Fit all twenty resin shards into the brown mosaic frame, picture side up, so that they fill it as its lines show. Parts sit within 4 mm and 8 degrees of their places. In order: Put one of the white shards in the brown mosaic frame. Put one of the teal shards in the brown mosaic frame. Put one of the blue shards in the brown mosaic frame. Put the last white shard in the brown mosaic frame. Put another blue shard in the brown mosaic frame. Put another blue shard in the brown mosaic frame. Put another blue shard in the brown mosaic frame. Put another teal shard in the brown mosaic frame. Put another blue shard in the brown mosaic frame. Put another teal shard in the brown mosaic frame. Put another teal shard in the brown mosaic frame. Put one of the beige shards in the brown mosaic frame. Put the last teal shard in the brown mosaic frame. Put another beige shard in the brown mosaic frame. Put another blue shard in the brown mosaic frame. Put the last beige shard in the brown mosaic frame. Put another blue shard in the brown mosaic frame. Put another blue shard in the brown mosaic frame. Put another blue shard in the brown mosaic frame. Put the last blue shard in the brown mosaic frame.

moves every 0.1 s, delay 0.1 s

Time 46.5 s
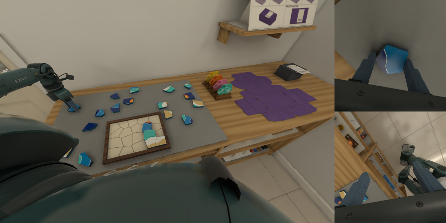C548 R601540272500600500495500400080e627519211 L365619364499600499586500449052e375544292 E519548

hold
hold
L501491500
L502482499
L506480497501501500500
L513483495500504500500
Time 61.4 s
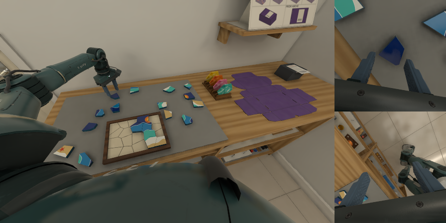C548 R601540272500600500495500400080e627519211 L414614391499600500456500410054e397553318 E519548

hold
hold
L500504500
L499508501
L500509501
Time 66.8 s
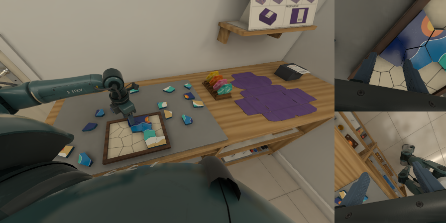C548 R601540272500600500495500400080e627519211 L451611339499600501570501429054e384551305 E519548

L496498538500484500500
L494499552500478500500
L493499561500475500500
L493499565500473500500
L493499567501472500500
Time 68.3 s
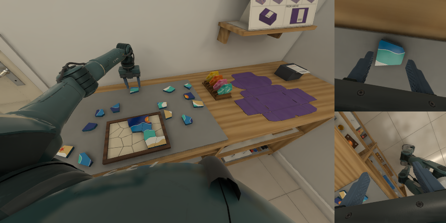C548 R601540272500600500495500400080e627519211 L443614405499600499599502516061e427554332 E519548

hold
L500505500
L499509500
L500509500
L500508500
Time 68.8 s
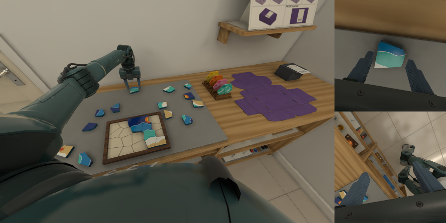C548 R601540272500600500495500400080e627519211 L443616405498600499599502515061e427554332 E519548

L500506500
hold
hold
L500500500500499500486
hold
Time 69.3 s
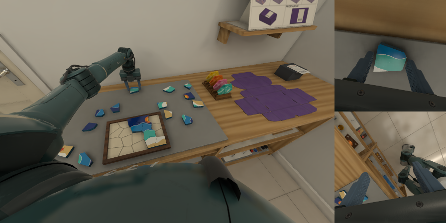C548 R601540272500600500495500400080e627519211 L443618405498600499599502515061e428555332 E519548

hold
hold
hold
L500500500500500500491
hold
hold
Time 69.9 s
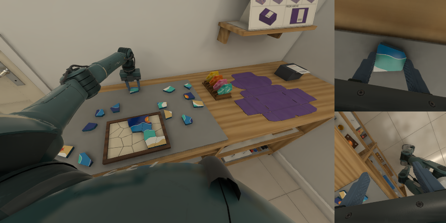C548 R601540272500600500495500400080e627519211 L443618405498600499599502516052e428555332 E519548

L500491500
L501483498
L502479493
L503481486
L506487474
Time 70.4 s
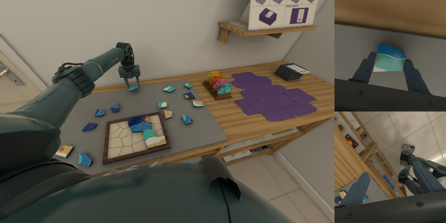C548 R601540272500600500495500400080e627519211 L443611403498600500599502516052e424554331 E519548

L508493462
L510497452499499499500
L513500444499498499500
L514501439499498500500
L515501439499498500500
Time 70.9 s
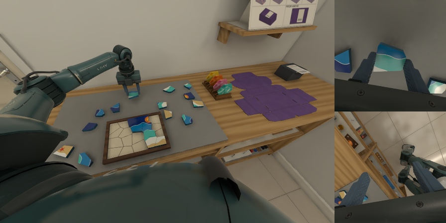C548 R601540272499600500495500400080e627519211 L449608379499600501598501518052e403556321 E519548

L515501439
L514501440499498499500
L514500440e484495486
L514500440499498500500
L514501443
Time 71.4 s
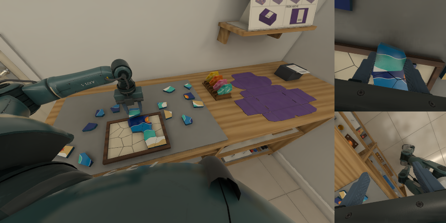C548 R601540272500600500495500400080e627520211 L458608342499600501598500522052e389555310 E519548

L513502448499499500500
L510503457
L508504466499499500500
L506504477
L504503486
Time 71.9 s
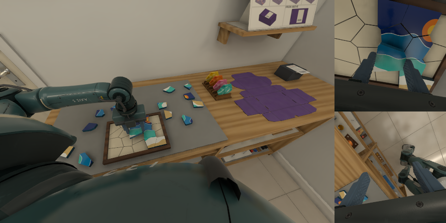C548 R601540272500600500495500400080e627520211 L463610321499600501597500524052e389558309 E519548

L502502493
L501502498
hold
L500501500
hold
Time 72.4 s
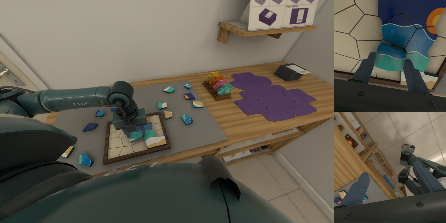C548 R601540272500600500495500400080e627520211 L463611319500600500597500524052e389558309 E519548

hold
L500501500
L500502501500499500500
L500504501
L500506500
L501506500
L502505501
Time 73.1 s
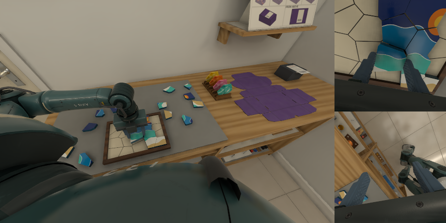C548 R601540272500600500495500400080e627520211 L463613319499600500597500524052e389559309 E519548

L502503502
L501501501
hold
hold
L500500500500500500510
L500500500500500500504
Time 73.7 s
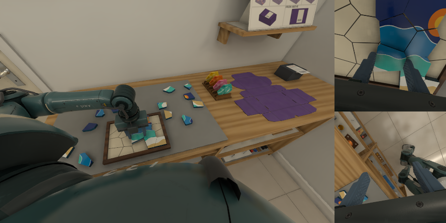C548 R601540272500600500495500400080e627520211 L464614319500600500597500524052e389560309 E519548

L500497500
L500492500
L497485501
L492478502
L483478505500501500500
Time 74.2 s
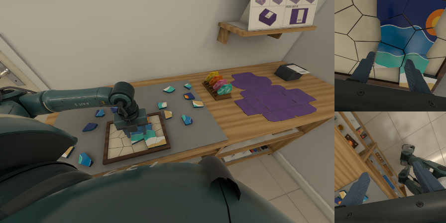C548 R601540272500600500495500400080e627520211 L463610320500600500597500524056e389558309 E519548

L472482509
L465481511
L461474512500501499500
L464471512
L470475510500501500500
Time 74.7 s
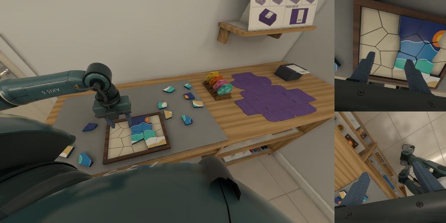C548 R601540272500600500495500400080e627520211 L445596325500600501597499523056e375543294 E519548

L478482507
L487489505
L493494502
L497498501
hold
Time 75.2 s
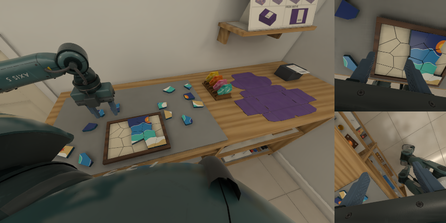C548 R601540272500600500495500400080e627520211 L437589328500600501598500522056e372539288 E519548

hold
hold
B500500505
B500500513
B500501523
B500502532
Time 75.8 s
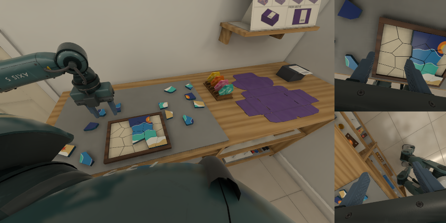C548 R601540272500600500495500400080e627520213 L437589328500600501598500522056e372539287 E519548

B500502540
B500503548
B500503555
B500503561
B499503567
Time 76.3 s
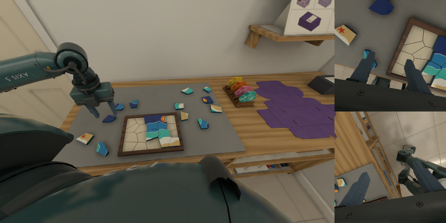C548 R601540272500600500495500400080e627519214 L437589328500600501598500522056e371539285 E519548

B499504572
B500504575
B500504578
B500504579
B500504579
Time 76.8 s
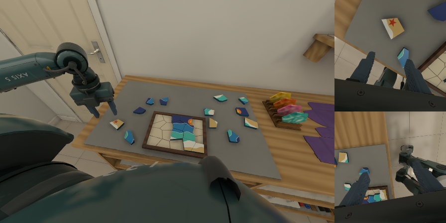C548 R601540272500600500495500400080e627519211 L437589328500600501598500522056e372539288 E519548

B500504579
B499504577
B499504574
B500504569
B500503564
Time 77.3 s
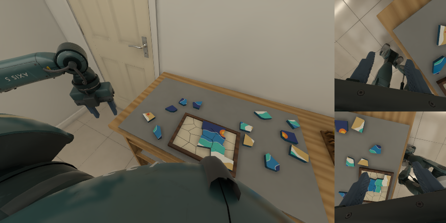C548 R601540272500600500495500400080e627519215 L437589328500600501598500522056e371539285 E519548

B500503558
B500503552
B500502544
B500502536
B500502528
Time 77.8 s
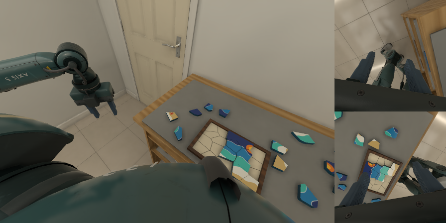C548 R601540272500600500495500400080e627519211 L437589328500600501598500522056e373539288 E519548

B500501519
B500500509
hold
hold
hold
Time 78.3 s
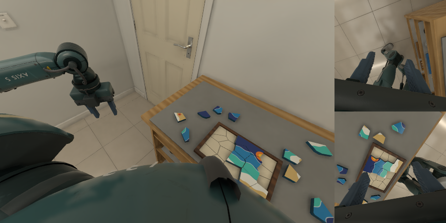C548 R601540272500600500495500400080e627520211 L437589328500600501598500522056e372539288 E519548

hold
E497500
E479500
E450500
E419500
E400500
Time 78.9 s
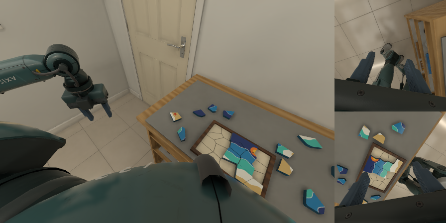C548 R595540285500600500507500400080e629520227 L426589320500600501594500534056e367539273 E512548

E401500
E423499
E455499
hold
hold
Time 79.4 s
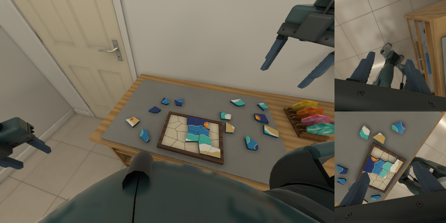C547 R566540320500600500547500412080e620520281 L397589284500600500573500569056e362539217 E488548

hold
hold
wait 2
R502505500500505500473
R504512499500511500500
R507524498500521500500
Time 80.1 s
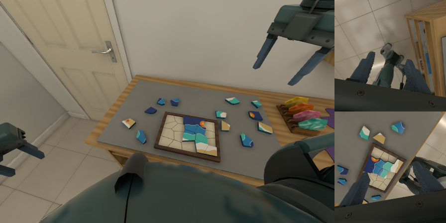C547 R565541322500600500546500411076e619520284 L396589282500600500571500571056e363539214 E487548

R509534498500530500500
R512541497500538500500
R514547496500543499500
R514549496501545499500
R514549497501545499500
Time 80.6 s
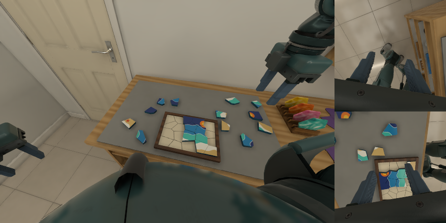C547 R570561321500600500487499401053e624533277 L396589282500600500571500571056e363539214 E487548

R514548497500545500500
R514548496500545500500
R514549496500545499500
R514548497500545499500
R513545497501542499500
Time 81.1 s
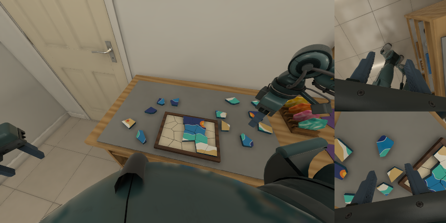C547 R578591319500600499412500453053e628546262 L396589282500600500571500571056e363539214 E487548

R512540497501538499500
R510532497501531500500
R508524498500524500500
R505517499500517500500
R502512500500510500500
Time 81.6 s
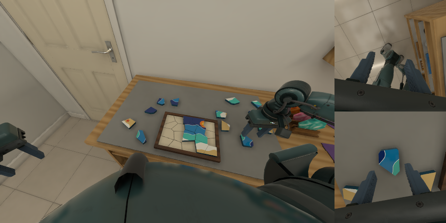C547 R584609318500600500401500512053e628548257 L396589282500600500571500571056e363539214 E487548

R501507500
hold
R500501500500500500500
hold
hold
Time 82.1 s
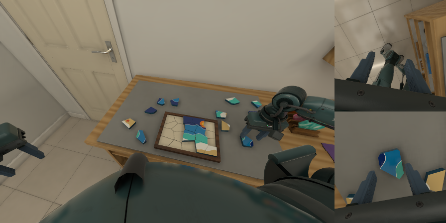C547 R585612318500600500402500518053e628547257 L396589282500600500571500571056e363539214 E487548

hold
R498504498501500500500
R497509496e501495499
R498510497e501494501
R500509499e500495503
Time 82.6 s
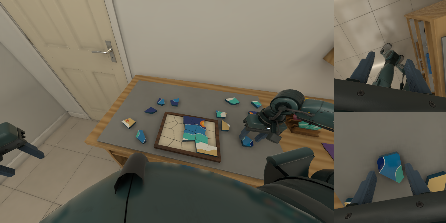C547 R584615317500600500402500518053e628546258 L396589282500600500571500571056e363539214 E487548

R500506500
R500503500
hold
hold
R500500500500500500485
hold
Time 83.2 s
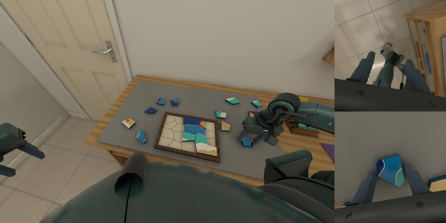C547 R584617317500600500402500518053e628545258 L396589282500600500571500571056e363539214 E487548

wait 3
R500500500500500500492
hold
hold
R500491500
R499483500500499500500
R493481501500495500500
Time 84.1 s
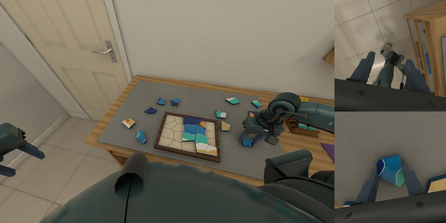C547 R584616317500600500402500518044e628545258 L396589282500600500571500571056e363539214 E487548

R486483504500490500500
R472487508500482500500
R458493510500473500500
R448497512500466501500
R441500513499461501500
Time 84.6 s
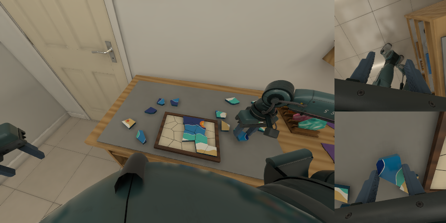C547 R572608320500600501400500490044e626541269 L396589282500600500571500571056e363539214 E487548

R439500514499460501500e467478569
R439500514500460501500
R439500515501459501500
R439500514500460501500
R443500513500463501500
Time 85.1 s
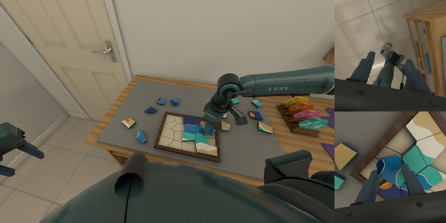C547 R535607328500600500441500419044e601530311 L396589282500600500571500571056e363539214 E487548

R448501512500466501500e453494533
R458502510500472501500
R467503509501478501500
R478503506500485501500
R487502503500492500500
